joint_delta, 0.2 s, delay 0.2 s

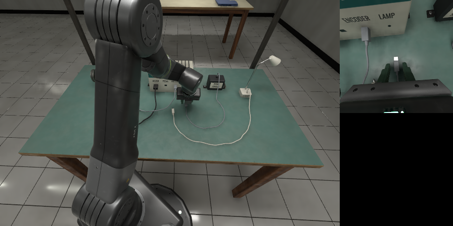R joints 73 39 88 15 33 -34, 190 -544 849, 24 -29 -93, -78 -63 0, 34. Torso joints 383. Camera -119 -60 1421, 43 -48 -76, -75 -66 0

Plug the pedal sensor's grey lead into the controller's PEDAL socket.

R500512503506484495466
